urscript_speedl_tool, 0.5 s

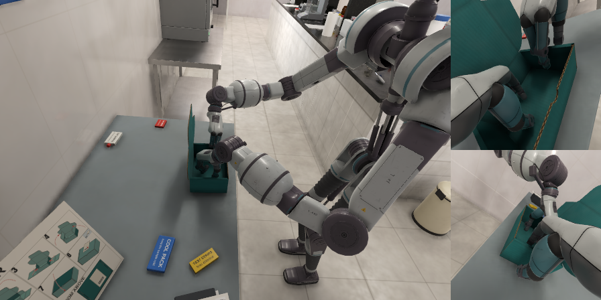R 5 735 920, -6 98 -16, -2 -16 -99, 29, tips 22 23 153, 22 94 155, 9 51 91. L -20 772 776, 0 100 0, 80 0 -60, 26, tips 22 -25 153, 22 -88 154, 9 -54 91. Base. Camera 1575, 5 63 78, 100 -8 0

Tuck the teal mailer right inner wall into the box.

speedl(in_tool([0.000, 0.003, -0.117, 0.02, -0.01, 0.12]), a=5) # right
rq_move(186) # right
set_thumb([0.000, 0.000, 0.000]) # right
set_index([0.000, 0.000, 0.000]) # right
set_middle([0.001, 0.003, 0.004]) # right
speedl(in_tool([-0.001, 0.002, -0.141, 0.00, 0.00, -0.02]), a=5) # left
rq_move(195) # left
set_thumb([0.001, 0.002, 0.001]) # left
set_index([0.000, -0.003, 0.000]) # left
set_middle([0.002, 0.000, 0.005]) # left
set_base([0.000, 0.000, 0.000])
